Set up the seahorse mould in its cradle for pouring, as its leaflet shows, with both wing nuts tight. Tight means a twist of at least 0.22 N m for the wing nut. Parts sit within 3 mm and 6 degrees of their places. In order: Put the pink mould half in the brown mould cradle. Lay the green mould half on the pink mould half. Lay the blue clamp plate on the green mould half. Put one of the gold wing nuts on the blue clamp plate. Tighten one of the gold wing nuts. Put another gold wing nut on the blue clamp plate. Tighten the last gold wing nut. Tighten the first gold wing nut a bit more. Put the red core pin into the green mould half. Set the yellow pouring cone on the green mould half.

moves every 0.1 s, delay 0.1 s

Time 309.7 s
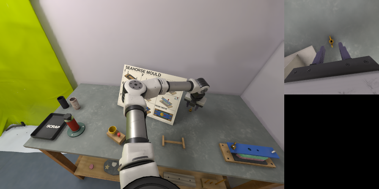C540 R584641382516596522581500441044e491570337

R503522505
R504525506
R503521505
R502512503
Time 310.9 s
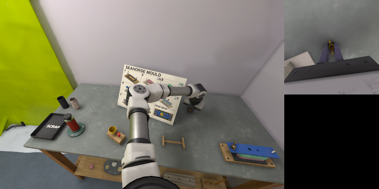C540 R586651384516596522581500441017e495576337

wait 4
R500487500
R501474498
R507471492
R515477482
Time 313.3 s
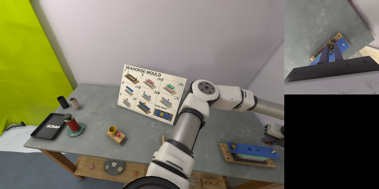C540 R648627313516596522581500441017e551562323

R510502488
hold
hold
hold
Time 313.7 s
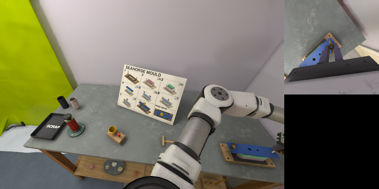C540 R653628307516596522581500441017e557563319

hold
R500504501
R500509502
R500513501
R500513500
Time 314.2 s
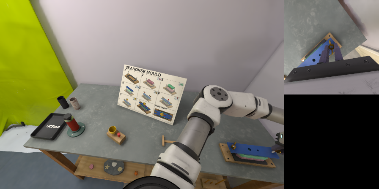C540 R653631307517596522581499441017e557565319

R500508500501500500500
R500503500
hold
hold
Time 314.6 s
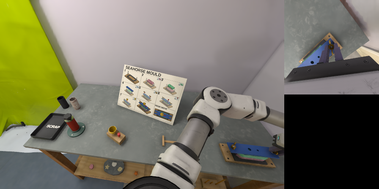C540 R653633307517596523581500441017e558566319

R500502500500522501500
R500502500499543501500
R500502500499552501500
R500503500500549501531
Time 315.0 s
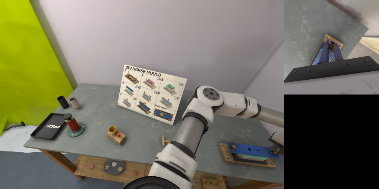C540 R653633307525596511542500409017e552568323

R500503500500531501500
hold
hold
R500503500500501500500
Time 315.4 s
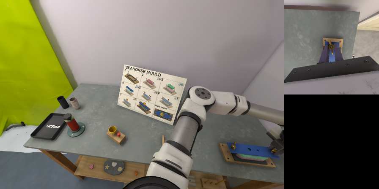C540 R653634307527596505516500401031e550569325

R501500500
R500499500500500500500
hold
R500500501500500502500
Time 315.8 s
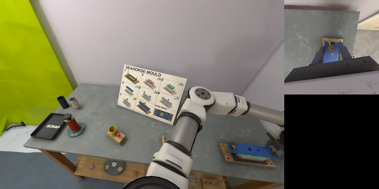C540 R653634307527596504516500401048e549570325

R498500502499500508500
R496499504498500514500
R496498504497500518500
R494498504497499517500
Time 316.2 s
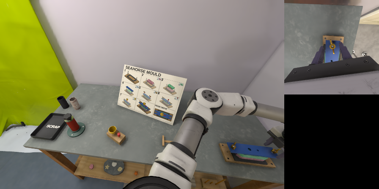C540 R652634309509600502515500401048e557569320

R485498507498495511500
R478499512500491504500
R484500519500490500500
R497500523500490500500
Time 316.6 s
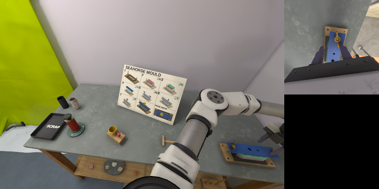C540 R646633312500600500524500403048e557568320

R513500522500489500500
R524500514500489500500
R527500500501489500500
R523500488501489500500
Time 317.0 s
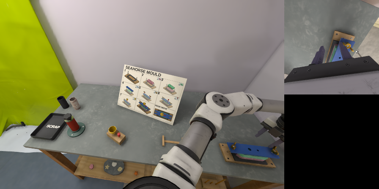C540 R652633320499600499539500408048e561570317

R510501477501490499500
R496500471500490499500
R481500474500490499500
R471500482500489500500
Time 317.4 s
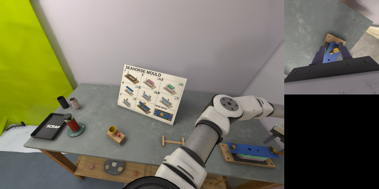C541 R654633310500600500553500415047e565569314

R469500496500489500500
R475500510500490500500
R487500522499490500500
R501500527499489501500
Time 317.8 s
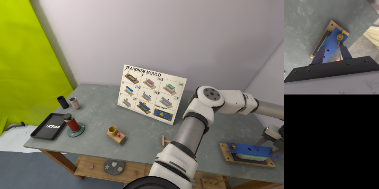C540 R642633310501600500566500425048e554566322

R515500524500489501500
R524500515501490500500
R525500500501490500500
R520500484500489500500
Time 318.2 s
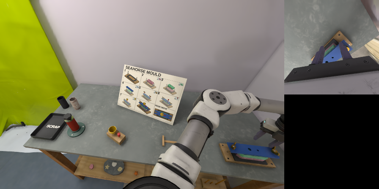C541 R650633318499600500578500438047e561568317

R508500473500489499500
R495500467501490499500
R483500471500490499500
R474500480500490500500
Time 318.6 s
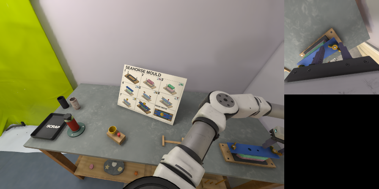C541 R651633307500600500586500449048e562567316

R473500498500489500500
R478500513500489500500
R490500524499490501500
R502500529499490501500
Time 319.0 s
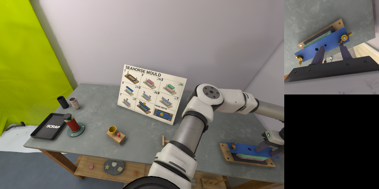C540 R641633308500600501593500464048e553565322

R515500524500489500500
R523500513501489500500
R524500494500490500500
R520500480500490500500
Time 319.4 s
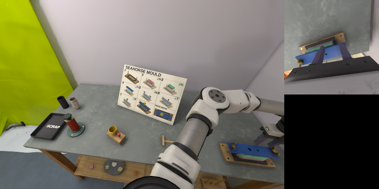C540 R648633315499600500598501479047e557566320

R509500470501489499500
R498500465501490499500
R485500471500490499500e491497508
R477499484500490500500
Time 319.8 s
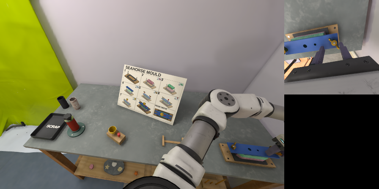C540 R650633303500600500600500494048e561566316

R475500502500490500500
R479500516500489500500
R490500526499489500500
R502500529499490501500
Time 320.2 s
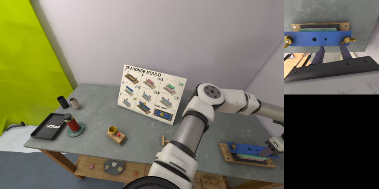C540 R641633305501600500599499511048e553564322

R514500523500489501500
R523501509501489500500
R526500491501489500500
R522500478501490500500
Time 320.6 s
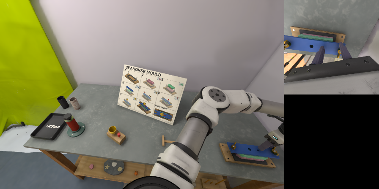C540 R647633311500600500596500526047e557566320

R511500470500490499500
R500500469500491499500
R496499480500494500500
hold
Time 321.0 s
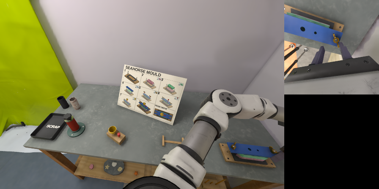C540 R651633300500600500591500541048e562565315

R500500499
hold
R500501501
R503502508500503500500
R505504516500505500500
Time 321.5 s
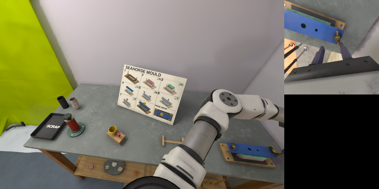C540 R651633300500600500592500540048e562565315

R506504518500506500500
R506504517500505500500
R504502510
hold
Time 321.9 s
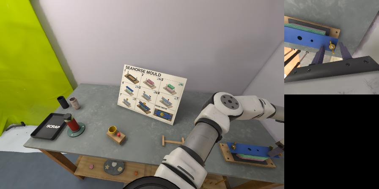C540 R653635307500600500594500533048e564567314

hold
R499500500500500500460
R500500501500500500460
R500500501500500500460
hold
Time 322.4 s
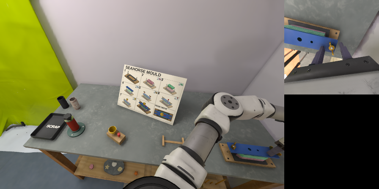C540 R653635307500600500594500533045e564567314

R500500500500500500462
hold
hold
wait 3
R500500499500520500500
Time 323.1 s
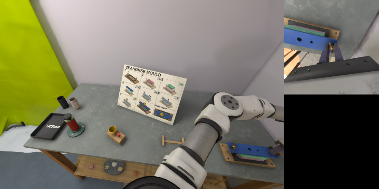C540 R653635307500600500594500533017e564567314

R500500499500540500500
R500500499500548500500
R500500499499548501500
R500500499499548501500
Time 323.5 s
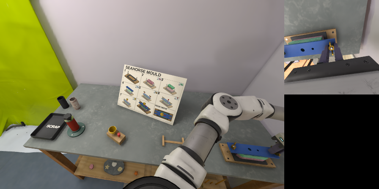C540 R653635307500600500597500477017e564569314

R500500499499548501500
R500500499500548501500
R500500499500548501500
R500500499499548501500
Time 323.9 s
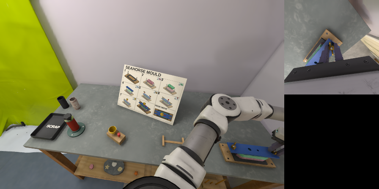C540 R653635307500600500558500419017e564570315

R500500500499549500500
R501500499499549500500
R500500499500545500500
R500500499500529500500
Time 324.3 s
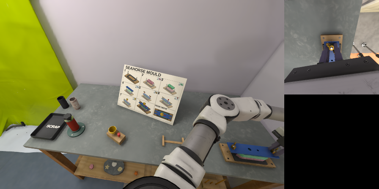C540 R653635307500600500491500400016e563571315

hold
hold
hold
R500500499500501500524
hold
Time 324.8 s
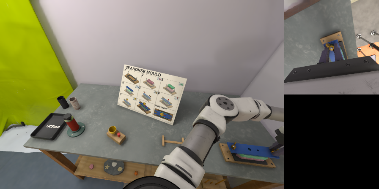C540 R653635307500600500474500403016e563571315

hold
hold
hold
hold
hold
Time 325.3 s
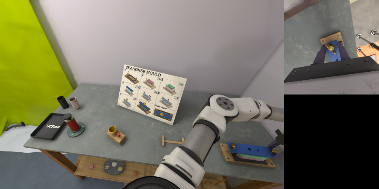C540 R653635307500600500474500403040e563571315

hold
R500493500
R500482500
R497475500500497500504
R491477501500492500500
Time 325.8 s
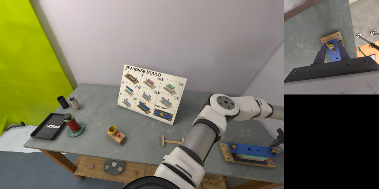C540 R653631307500600500474500403040e563569315

R479484503500483500500
R465493505500471500500
R456498507500462500500
R452500507499459500500
